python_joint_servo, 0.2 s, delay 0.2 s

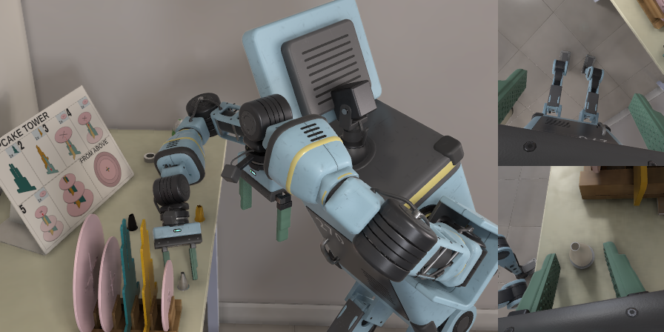R joints 76 82 -65 131 95 -43 -31, 399 -236 23, 23 63 -74, 94 -35 0, 48. L joints 154 20 -81 100 -52 103 -93, 363 47 345, 0 0 -100, 0 -100 0, 110. Torso joints 390. Base. Camera 969 937 1096, -47 -72 -51, -84 54 0
right.servo_j([1.332, 1.427, -1.133, 2.289, 1.657, -0.751, -0.533])
right.gripper.move(0.048)
left.servo_j([2.687, 0.356, -1.406, 1.749, -0.908, 1.803, -1.617])
left.gripper.move(0.110)
torso.move(0.390)
base.move(0.000, 0.000, 0.000)

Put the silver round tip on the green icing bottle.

right.servo_j([1.331, 1.427, -1.133, 2.289, 1.656, -0.750, -0.533])
right.gripper.move(0.046)
